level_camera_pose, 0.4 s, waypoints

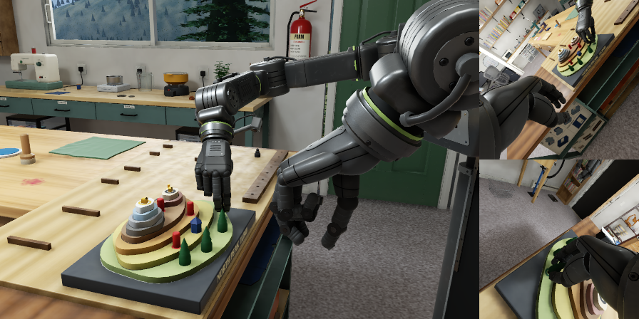R -28 292 668, 3 100 -3, -3 -3 -100, 12, tips 12 26 105, 20 50 106, 5 51 105, -8 34 51, -18 34 47. L 75 183 346, 0 100 0, 86 0 -51, 15, tips 13 -25 105, 20 -54 105, 6 -53 106, -8 -34 56, -18 -33 50. Base. Camera 366, 0 30 96, 100 -1 0
R493573417503600497497497400012t500500500i500500500m500500500r500500500l500500500 L519546336500600500586500449015t500500500i500500500m500500500r500500500l500500500 B500500500

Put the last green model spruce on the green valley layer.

R493575417503600497497497400000t502505499i500497499m500498500 Li500501500
